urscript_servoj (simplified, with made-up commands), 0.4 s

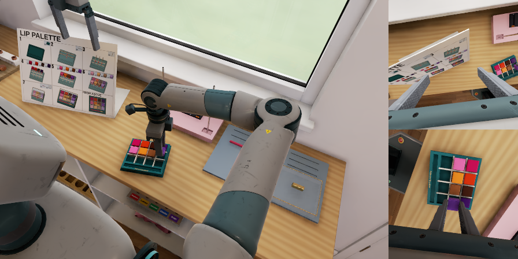R joints 93 6 -100 103 -89 80 -12, 500 78 60, 0 -1 -100, 95 31 -1, 28. L joints 117 57 -97 85 -77 106 -151, 605 458 317, 0 0 -100, 0 -100 0, 128. Torso joints 650. Base. Camera 42 -243 813, 60 26 -76, 45 -89 6
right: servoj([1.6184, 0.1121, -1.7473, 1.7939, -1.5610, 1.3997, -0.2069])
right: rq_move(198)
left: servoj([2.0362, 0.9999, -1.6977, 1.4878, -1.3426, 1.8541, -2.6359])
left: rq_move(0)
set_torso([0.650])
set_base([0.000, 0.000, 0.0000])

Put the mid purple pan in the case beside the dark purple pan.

right: servoj([1.6137, 0.1111, -1.7531, 1.7929, -1.5684, 1.3928, -0.2066])
right: rq_move(254)
left: servoj([2.0363, 1.0004, -1.6977, 1.4873, -1.3425, 1.8543, -2.6368])
set_base([0.000, 0.000, 0.0004])
